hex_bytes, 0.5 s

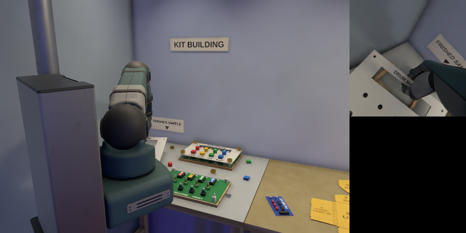R -170 488 1350, -17 93 -33, 21 36 91, 0, tips 15 43 122, 23 54 123, 6 54 123. Base. Camera 550, 0 26 97, 100 1 0

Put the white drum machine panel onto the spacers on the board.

8524C56A2B0D782907FEC80C82C8008067FF8097F47E77F6800800800
